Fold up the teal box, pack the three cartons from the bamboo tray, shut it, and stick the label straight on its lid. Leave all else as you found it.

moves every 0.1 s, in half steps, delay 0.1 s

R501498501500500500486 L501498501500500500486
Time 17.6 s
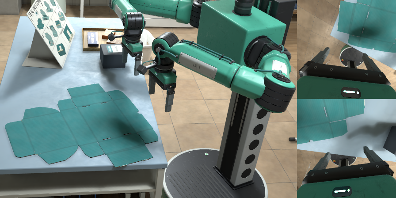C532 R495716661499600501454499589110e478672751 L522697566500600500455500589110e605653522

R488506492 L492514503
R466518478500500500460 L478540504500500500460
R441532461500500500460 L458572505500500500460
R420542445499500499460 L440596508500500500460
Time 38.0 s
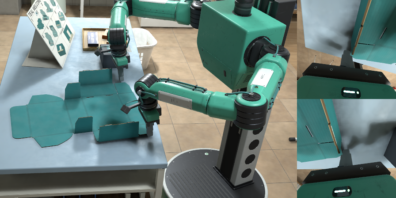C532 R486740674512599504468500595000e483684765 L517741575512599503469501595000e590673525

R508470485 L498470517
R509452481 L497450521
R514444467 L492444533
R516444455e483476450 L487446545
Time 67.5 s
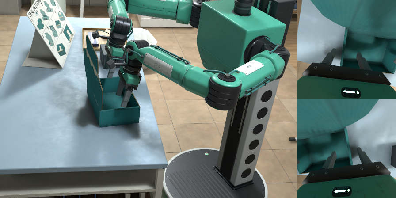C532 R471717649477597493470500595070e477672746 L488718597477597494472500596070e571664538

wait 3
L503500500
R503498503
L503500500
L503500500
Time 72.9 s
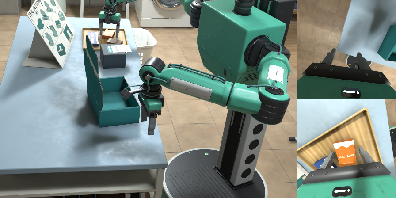C532 R463742797500600500599500483081e551671825 L513711548500600500472500596070e603663521

hold
hold
hold
hold
R503468500
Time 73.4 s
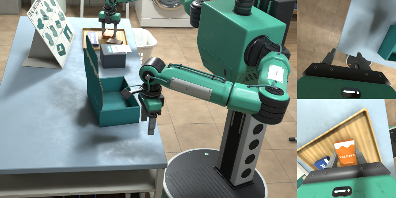C532 R463741797500600500599500483053e550671825 L513711548500600500472500596070e603663521

R503438494500500500490
R507420466500498500500
R510416431500494500500
R512432403500492500500e467510492
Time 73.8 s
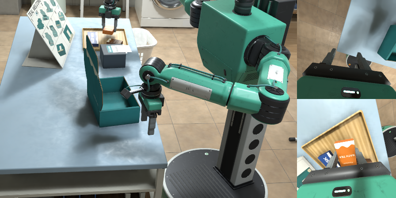C532 R463731795500600500599500484053e551671825 L513711548500600500472500596070e603663521

R514454386500490500500
R516466377500488500500
R517470376499488499500
R516470377499490499500
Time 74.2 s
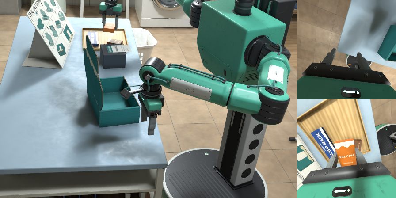C532 R466720772500600500600500491053e543672823 L513711548500600500472500596070e603663521

R517470379500490500500
R517470379500488500500
R516470377499488499500
R516474377499490499500
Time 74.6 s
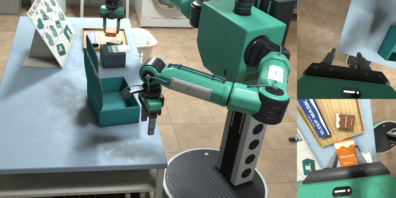C532 R469714745500600501600500499053e528673816 L513711548500600500472500596070e603663521

R516478377500490500500e409496434 Le496500502
R519484374500488500500
R517492376499488501500
R517504376497490500500
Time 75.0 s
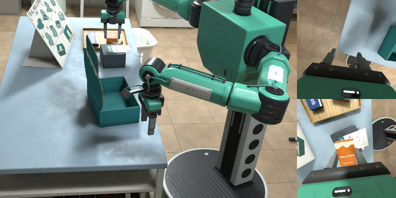C532 R472709719500600501600500507053e508672802 L513711548500600500472500596070e603663521

R517510376499490499500
R517514376500488500500
R516514377499488501500e434502390
R517514376499490501500e440500387
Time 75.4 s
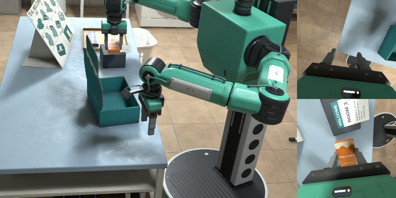C532 R475711692500600501599499516053e491673782 L513711548500600500472500596070e603663521

R517514376497490500500e447502383
R516516377497488500500e457506381
R516516377499488501500e464506379
R515516384499490501500
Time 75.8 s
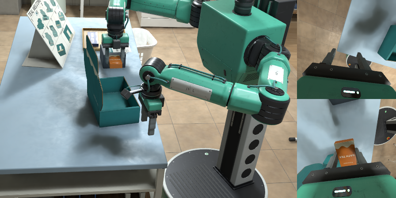C532 R478715665500600500597500524053e479673757 L513711548500600500472500596070e603663521

R513514396499490501500
R510510420
R507504447499496499500
R504500474
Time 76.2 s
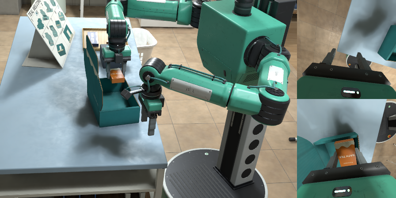C532 R480718643500600501595500530053e475675735 L513711547500600500472500596070e603663521

R501498493499498501500
hold
hold
hold
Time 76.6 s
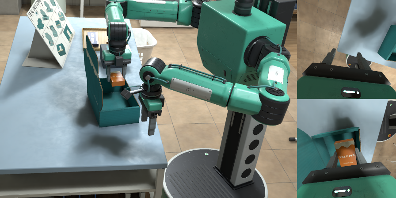C532 R481719639500600500595500531053e475675731 L513711548500600500472500596070e603663521

hold
R500500506
R499500507
hold
hold
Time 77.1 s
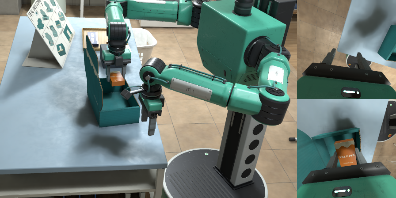C532 R480719640500600500595500531053e475675732 L513711548500600500472500596070e603663521

hold
R504512501
R504530501
R504550501
R503562503
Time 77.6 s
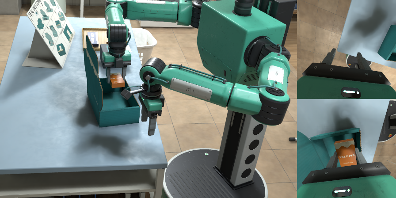C532 R481722639500600500595500531053e475677732 L513711548500600500472500596070e603663521

R503566503
R501564501
R501550501
R501532501500500500510
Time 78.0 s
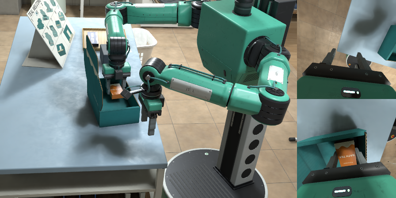C532 R481736639500600500595500531053e476684732 L513711548500600500472500596070e603663521

R501514501500502500509
hold
hold
hold
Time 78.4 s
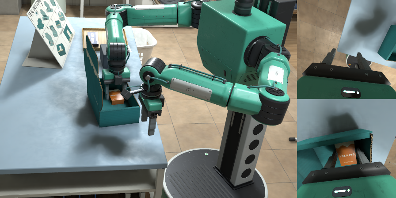C532 R481741639500600500595500531062e476686732 L513711548500600500472500596070e603663521

hold
R500468503
R502434504
R502400510
R500384524500502500503e497440516 Le497502500
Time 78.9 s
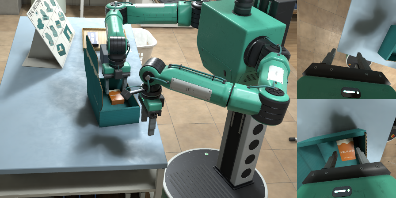C532 R481732640500600500595500531062e476683732 L513711548500600500472500596070e603663521

R496398561500524500500
R494430602500548500503
R493466628501560499500
R492490635501562499503
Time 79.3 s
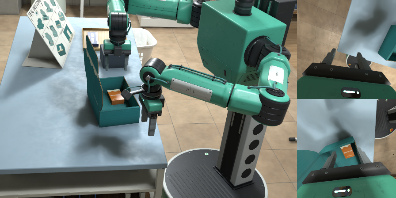C532 R480713655499600500600501508068e476673744 L513711547500600500472500596070e603663521

R492500635501562499500
R492500638501564499503
R493500636501564499500
R493500636500564500503
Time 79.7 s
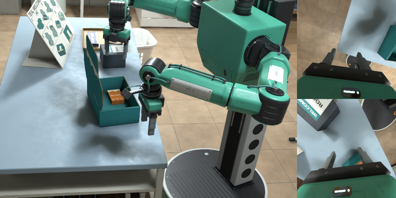C532 R478713684500600500593500462074e485673772 L513711548500600500472500596070e603663521

R493498636500562500500
R492500635503562500500
R492500635503564500500
R493500634501562499500
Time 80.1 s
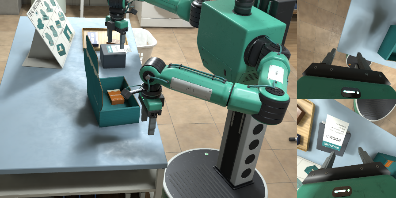C532 R476713713500600500565500424077e503674797 L513711548500600500472500596070e603663521

R493506634501562499500
R493514634503562500500
R493522631501560501500
R494528626500560500500e592500545
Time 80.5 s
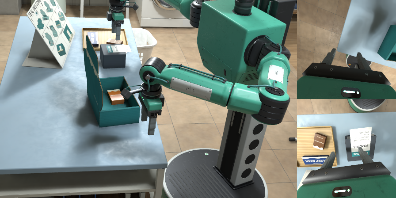C532 R474715742500600500524500403077e526673815 L513711548500600500472500596070e603663521

R494532621500558500500e581502535
R495532608501554501500e567502525
R495526584501542501500
R499520558503530500500
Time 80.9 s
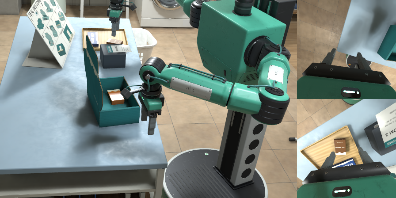C532 R473722767500600499482499402077e545672823 L513711548500600500472500596070e603664521

R500508530
R502500510501504501500
hold
R504498498500500500500
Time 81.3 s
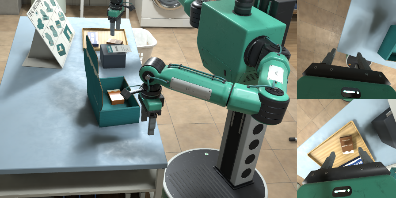C532 R472724772500600500473500404077e549672825 L513711548500600500472500596070e603664521

R503500497
R501510496
R503522494
R503536494
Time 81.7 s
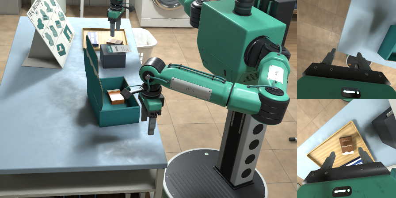C532 R472726772500600500473500404077e549672825 L513711548500600500472500596070e603664521

R503546497
R501552499500502500500
R501548499
R504536498
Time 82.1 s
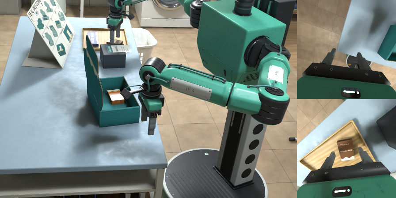C532 R472737771501600500472500404077e548671824 L513711548500600500472500596070e603664521

R503524500
R503510500
hold
hold
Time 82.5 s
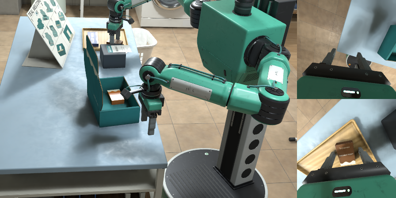C532 R472741771500600500472500404077e547671824 L513711548500600500472500596070e603664521

R501498499500500500465
hold
hold
hold
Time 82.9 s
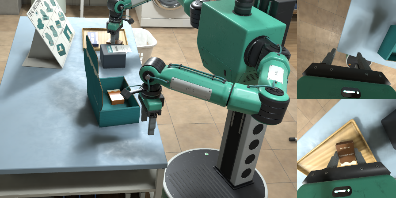C532 R472741771501600500472500404049e547671824 L513711548500600500472500596070e603664521

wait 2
R503496500500500500490
R503492500
R503468500
R503438494500498500500e503508503
R505414467500488500500e487512496
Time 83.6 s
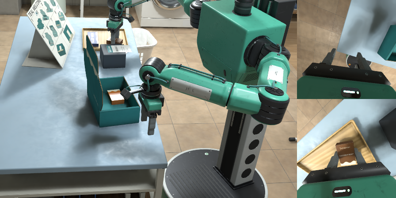C532 R472737771501600500472500404049e548671824 L513711548500600500472500596070e603664521

R509404436500474500500
R512416409500462500500
R514434392500456500500
R516442380500452500500
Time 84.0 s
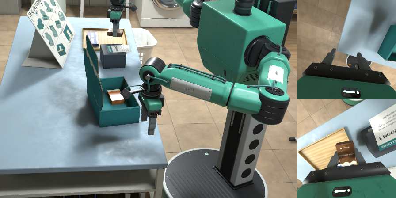C532 R474719756500600500493500400049e542672822 L513711548500600500472500596070e603664521

R516450380500450500500
R516462377499450499500
R517472373499450499500
R517486373500452500500e397494424 Le496500502
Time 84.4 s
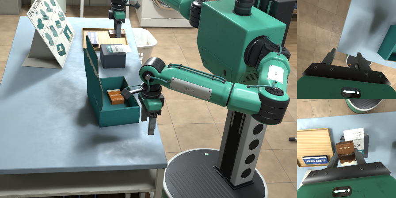C532 R477710730500600500530500405049e522673813 L513711548500600500472500596070e603664521

R518496372499452501500e400492413
R517504370499452501500e404498406
R518510369499452499500e408498393
R517510370499452499500
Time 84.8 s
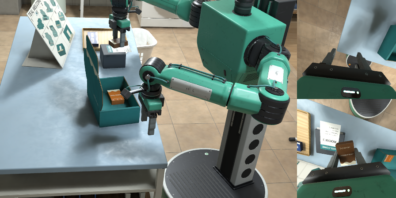C532 R480710703500600501562501421049e501672795 L513711548500600500472500596070e603663521

R518510372497450500500
R518512372499450501500
R517510373499452501500
R517510370497452500500
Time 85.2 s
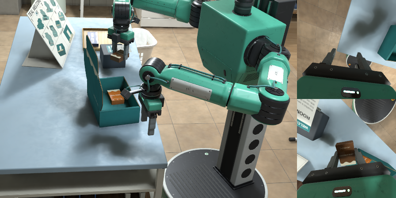C532 R483713675500600501586500449049e484673770 L513711548500600500472500596070e603663521

R517510373497452500500e463504370
R516510374499452501500e473502368
R514510373499452501500e483502369
R514510373497452500500e493502370
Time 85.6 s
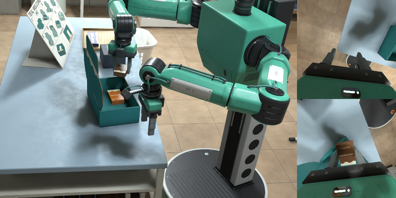C532 R487715647500600501599500483049e476673741 L513711548500600500472500596070e603663521

R514510376497452500500
R515508382499454501500
R513508393499460501500
R508506416497468500500
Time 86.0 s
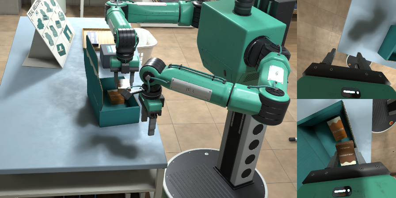C532 R490718620500600501598499518049e476674714 L513711547500600500472500596070e603663521

R504504445497478500500
R500500476499488501500
R498498496
hold
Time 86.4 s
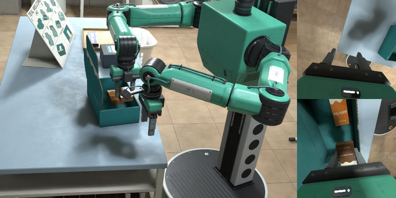C532 R491719609500600501595500532049e479674701 L513711547500600500472500596070e603663521

R500498503
R501500501
R500514503
R499530504
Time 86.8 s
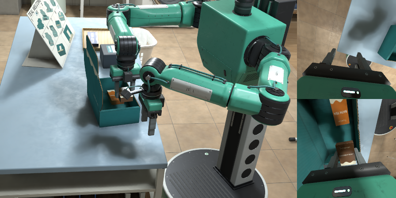C532 R491719609500600501595500531049e479674701 L513711547499600500472500596070e603663521

R499548504
R500560503
R500566503
R500562503
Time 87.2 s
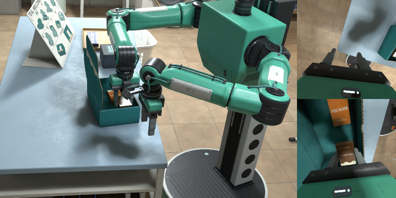C532 R490731609500600501595500531049e479679701 L513711547500600500472500596070e603663521

R503548503
R503534503500500500510
R501514501497500500509
R500502503
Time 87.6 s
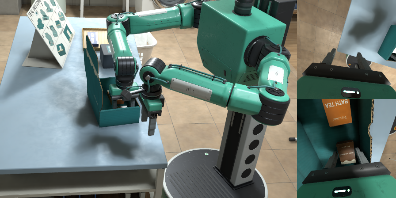C532 R490741609500600501595500532059e479685701 L513711547500600500472500596070e603663521

R500498503500500500500
hold
hold
hold
